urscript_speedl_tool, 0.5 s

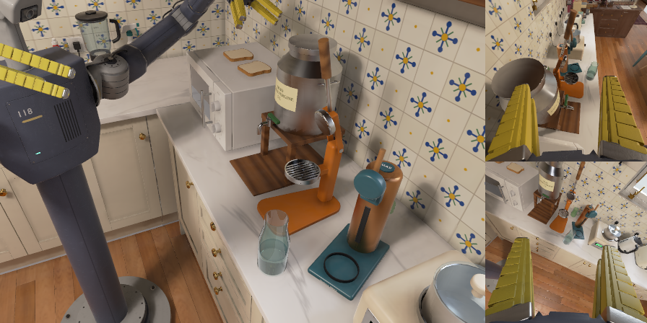R -289 244 533, 70 55 45, 64 -22 -73, 110. L 61 314 1111, 49 47 -74, -81 -8 -59, 110. Camera 849, 1 60 80, 100 -2 0

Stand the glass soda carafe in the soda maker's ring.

speedl(in_tool([0.000, 0.000, 0.000, 0.00, 0.00, 0.00]), a=5) # right
rq_move(0) # right
speedl(in_tool([0.012, 0.012, 0.002, -0.05, 0.08, 0.04]), a=5) # left
rq_move(0) # left
